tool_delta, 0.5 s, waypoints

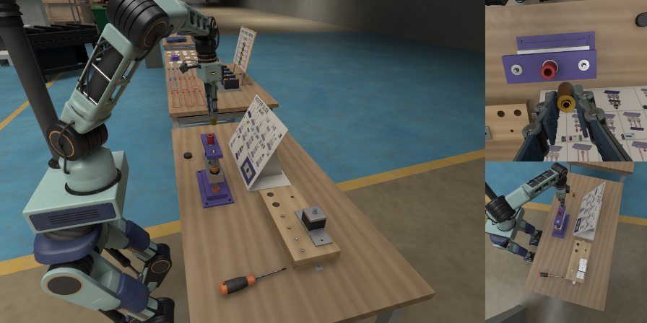R -108 379 951, 4 100 1, -44 1 90, 22. Base. Camera 699, 0 53 85, 100 0 0

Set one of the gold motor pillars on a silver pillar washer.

R514539542497504438489 B500500500
